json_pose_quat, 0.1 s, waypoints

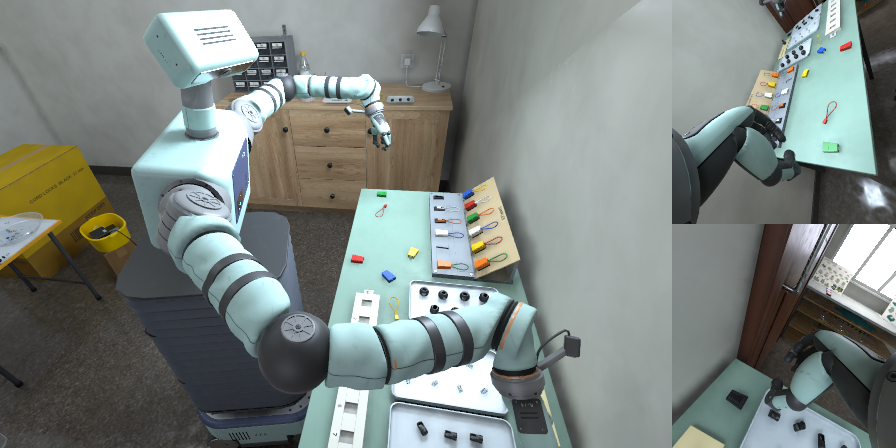R 593 -552 117, 34 -12 -93, -27 -96 3, 15, tips 14 20 91, 14 59 91, 5 36 62. L 503 358 161, 0 0 -100, -50 87 0, 7, tips 14 -25 91, 15 -54 92, 5 -36 62. Base. Camera 326 -706 688, 0 79 -62, 100 -5 -6
{"right": {"position": [0.593, -0.552, 0.117], "rotation": [0.038, 0.974, -0.134, 0.179], "gripper": 0.015, "thumb": [0.014, 0.020, 0.091], "index": [0.014, 0.059, 0.091], "middle": [0.005, 0.036, 0.062]}, "left": {"position": [0.503, 0.358, 0.161], "rotation": [0.001, 0.258, -0.966, 0.000], "gripper": 0.007, "thumb": [0.014, -0.025, 0.091], "index": [0.015, -0.054, 0.092], "middle": [0.005, -0.036, 0.062]}, "base": [0.000, 0.000, 0.000]}

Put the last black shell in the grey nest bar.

{"right": {"position": [0.620, -0.548, 0.077], "rotation": [0.036, 0.974, -0.130, 0.179], "thumb": [0.014, 0.019, 0.091]}, "left": {"position": [0.503, 0.357, 0.162], "rotation": [-0.001, 0.252, -0.968, -0.001], "gripper": 0.008, "thumb": [0.014, -0.025, 0.090], "index": [0.015, -0.053, 0.092], "middle": [0.005, -0.037, 0.061]}, "base": [0.000, -0.001, 0.000]}
